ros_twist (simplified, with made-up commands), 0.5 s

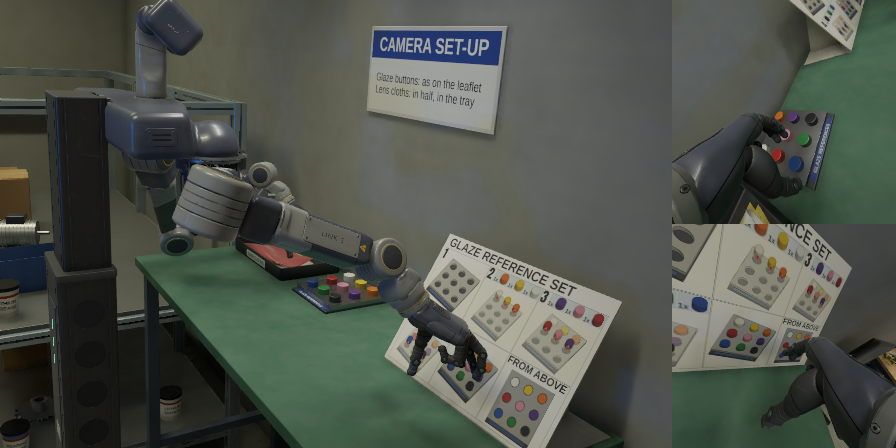R 379 -562 107, 8 0 -100, 82 -57 7, 95, tips 15 -8 124, 23 102 126, 7 102 126, -10 40 66, -22 39 59. L 453 87 111, 4 -7 -100, -72 69 -8, 65, tips 15 -7 124, 24 -87 126, 7 -87 125, -10 -40 66, -21 -39 60. Base. Camera -327 -1313 627, 51 82 -26, 86 -51 6

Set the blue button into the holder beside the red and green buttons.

right_twist: {linear: {x: 0.000, y: 0.000, z: 0.000}, angular: {x: 0.00, y: 0.00, z: 0.00}}
right_gripper: {position: 0.096}
right_thumb: {thumb_x: 0.000, thumb_y: -0.009, thumb_z: -0.001}
right_index: {index_x: 0.000, index_y: 0.007, index_z: -0.002}
right_middle: {middle_x: 0.000, middle_y: 0.009, middle_z: 0.000}
right_ring: {ring_x: 0.000, ring_y: 0.000, ring_z: 0.000}
right_little: {little_x: 0.000, little_y: 0.000, little_z: 0.000}
left_twist: {linear: {x: -0.123, y: -0.024, z: 0.064}, angular: {x: 0.00, y: 0.00, z: 0.00}}
left_gripper: {position: 0.095}
left_thumb: {thumb_x: 0.000, thumb_y: 0.016, thumb_z: 0.000}
left_index: {index_x: 0.000, index_y: -0.018, index_z: 0.000}
left_middle: {middle_x: 0.000, middle_y: -0.017, middle_z: 0.000}
left_ring: {ring_x: 0.000, ring_y: 0.000, ring_z: 0.000}
left_little: {little_x: 0.000, little_y: 0.000, little_z: 0.000}
cmd_vel: {linear: {x: 0.000, y: 0.000}, angular: {z: 0.000}}
